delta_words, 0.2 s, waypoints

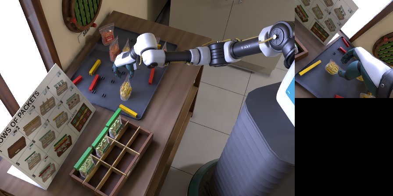R -95 1082 893, 4 100 -1, -98 4 20, 31, tips 15 24 124, 24 70 126, 6 70 125, -10 40 66, -21 39 59. Base. Camera 2044, 0 82 58, 100 0 0

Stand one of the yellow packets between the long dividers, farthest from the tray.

R down 14 away 1 cw 1t500499500i500500500l500500500 B500500500
